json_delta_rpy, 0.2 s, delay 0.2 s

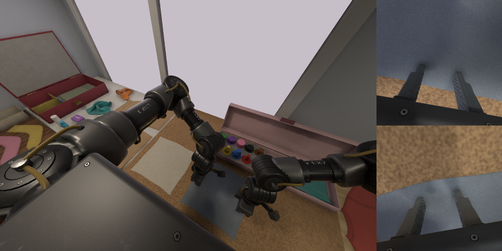R 345 -97 813, 0 0 -100, -100 3 0, 46. L 353 107 813, 0 0 -100, -100 4 0, 45. Base. Head 30 47. Camera 118 40 1463, 59 34 -73, 50 -87 0

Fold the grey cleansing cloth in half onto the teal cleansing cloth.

{"right": {"grip": 0.35}, "left": {"grip": 0.36}}
